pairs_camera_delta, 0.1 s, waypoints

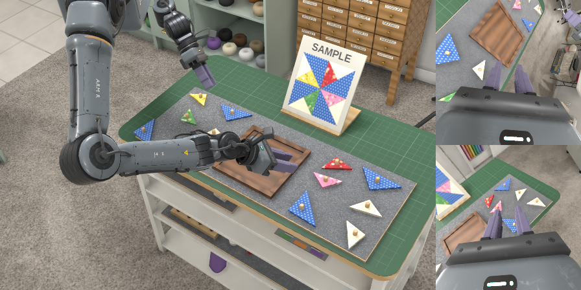R 190 48 1333, 84 21 50, 25 66 -70, 30. L -26 -197 1599, 49 86 8, -26 24 -94, 30. Base. Camera 1217, -9 -71 -70

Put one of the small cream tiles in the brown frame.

R: position x=+0 y=+0 z=-1 rotation rx=-0.1 ry=-0.4 rz=+0.5 | L: position x=-24 y=-9 z=+19 rotation rx=+13.6 ry=+32.5 rz=-1.0 | base forward=+0 left=+0 turn_left=+0.0
